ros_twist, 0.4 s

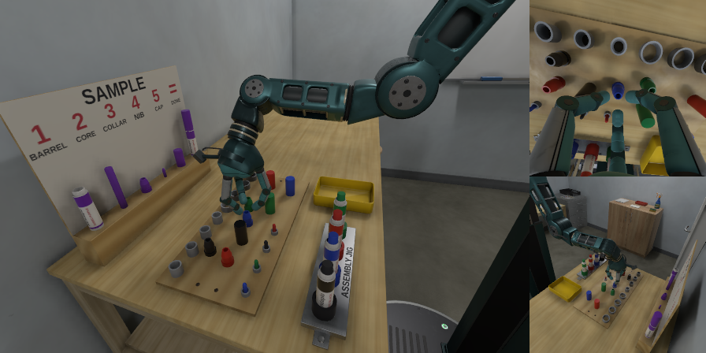R 524 102 61, 0 0 -100, -33 -95 0, 28, tips 0 -22 152, 19 11 152, -19 11 152. Base. Camera 289 520 406, 35 -79 -50, -93 -36 -6

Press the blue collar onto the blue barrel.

twist: {linear: {x: 0.003, y: 0.001, z: -0.050}, angular: {x: 0.00, y: 0.00, z: 0.00}}
gripper: {position: 0.028}
thumb: {thumb_x: 0.000, thumb_y: 0.000, thumb_z: 0.000}
index: {index_x: 0.000, index_y: 0.000, index_z: 0.000}
middle: {middle_x: 0.000, middle_y: 0.000, middle_z: 0.000}
cmd_vel: {linear: {x: 0.000, y: 0.000}, angular: {z: 0.000}}
